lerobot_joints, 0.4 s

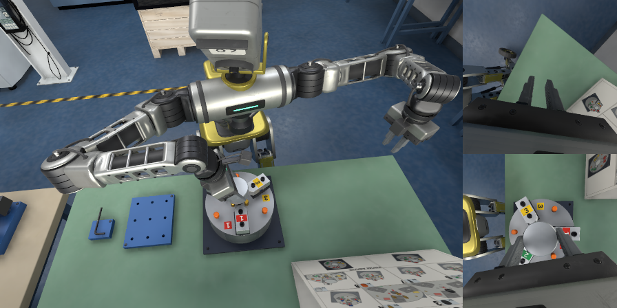R joints 105 51 -82 128 -65 76 -15, 313 -83 196, -2 40 -92, 100 7 0, 64. L joints 105 94 -81 122 -78 111 -49, 290 401 181, 0 0 -100, 98 18 0, 23. Torso joints 327. Base. Camera 603 -133 757, -58 9 -81, 23 97 -6
{"right_j1.pos": 104.7, "right_j2.pos": 51.0, "right_j3.pos": -82.2, "right_j4.pos": 127.9, "right_j5.pos": -65.0, "right_j6.pos": 76.3, "right_j7.pos": -14.9, "right_grip.pos": 59, "left_j1.pos": 105.5, "left_j2.pos": 93.6, "left_j3.pos": -81.3, "left_j4.pos": 122.3, "left_j5.pos": -77.5, "left_j6.pos": 111.0, "left_j7.pos": -48.6, "left_grip.pos": 21, "t1.pos": 326.6, "forward.pos": 0.0, "left.pos": 0.0, "turn_left.pos": 0.0}

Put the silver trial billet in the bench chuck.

{"right_j1.pos": 102.8, "right_j2.pos": 50.0, "right_j3.pos": -83.1, "right_j4.pos": 129.2, "right_j5.pos": -67.0, "right_j6.pos": 74.6, "right_j7.pos": -15.3, "right_grip.pos": 49, "left_j1.pos": 105.5, "left_j2.pos": 93.6, "left_j3.pos": -81.3, "left_j4.pos": 122.3, "left_j5.pos": -77.5, "left_j6.pos": 110.9, "left_j7.pos": -48.7, "left_grip.pos": 21, "t1.pos": 326.8, "forward.pos": -0.1, "left.pos": 0.0, "turn_left.pos": 0.0}
